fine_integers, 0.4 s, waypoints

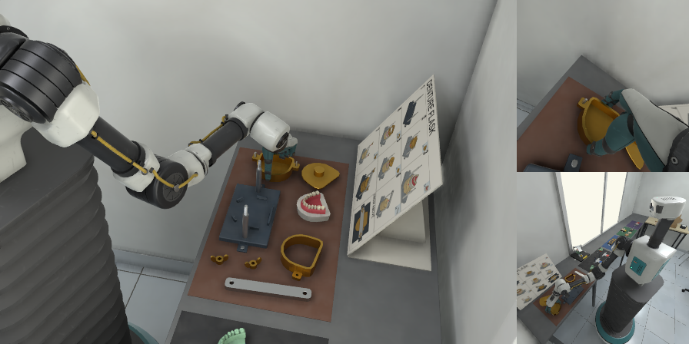R 571 -296 26, 3 1 -100, 97 25 3, 81, tips 15 0 125, 24 96 125, 7 96 126, -10 40 61, -21 40 55. Base. Camera -434 -822 999, 65 37 -66, 52 -85 4
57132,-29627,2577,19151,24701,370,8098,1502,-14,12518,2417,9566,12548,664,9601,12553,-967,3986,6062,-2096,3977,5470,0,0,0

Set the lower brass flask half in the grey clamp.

57147,-29676,4679,20094,23933,352,6598,1715,4000,12149,2275,7393,12627,623,7709,12379,-969,4037,5804,-2073,3953,5404,7,-4,0
